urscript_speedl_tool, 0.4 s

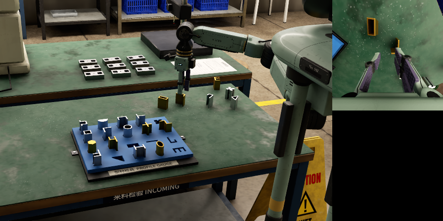R 101 770 1789, 0 100 -1, 37 1 93, 37. Base. Camera 851, 2 44 90, 100 -4 0

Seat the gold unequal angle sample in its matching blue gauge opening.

speedl(in_tool([0.002, 0.045, 0.022, -0.01, 0.01, -0.09]), a=5)
rq_move(176)
set_base([0.000, 0.000, 0.000])
